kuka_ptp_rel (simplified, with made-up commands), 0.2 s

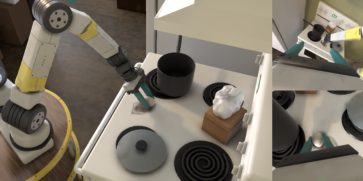R joints -21 28 -30 123 -61 28 115, 560 -318 26, 23 -49 -84, -91 -42 0, 42. L joints -12 -19 -13 120 40 55 113, 459 69 378, 45 -67 -59, -75 -64 15, 110. Camera -81 -1003 1082, 44 53 -72, 75 -66 -3

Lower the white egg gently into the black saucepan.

R: PTP_REL {A1 0.17, A2 -1.27, A3 0.52, A4 -0.27, A5 1.16, A6 1.25, A7 -1.75}
R: GRIP(33.8)
